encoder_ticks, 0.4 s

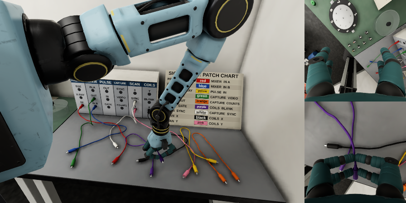R joints 40 120 -114 132 -138 23 -42, 103 -443 37, 4 -1 -100, -16 -99 0, 0, tips 19 -5 107, 19 6 107, -19 11 107, -19 -10 107. L joints 125 16 -125 69 -50 83 -33, 547 106 362, 0 0 -100, 29 -96 0, 112, tips 19 66 131, 19 -66 131, -19 -66 131, -19 66 131. Torso joints 771. Base. Camera -256 -198 520, 76 -44 -48, -49 -87 3
2500,3415,748,3550,477,2315,1565,0,19,-5,107,19,6,107,-19,11,107,-19,-10,107,3469,2229,631,2836,1477,2994,1678,112,19,66,131,19,-66,131,-19,-66,131,-19,66,131,771,0,0,2048

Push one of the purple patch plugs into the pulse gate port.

2713,3365,726,3603,550,2545,2079,0,19,4,99,19,-8,94,-19,-3,95,-19,5,95,3469,2228,631,2835,1477,2994,1678,112,19,66,131,19,-66,131,-19,-66,131,-19,66,131,771,0,0,2048
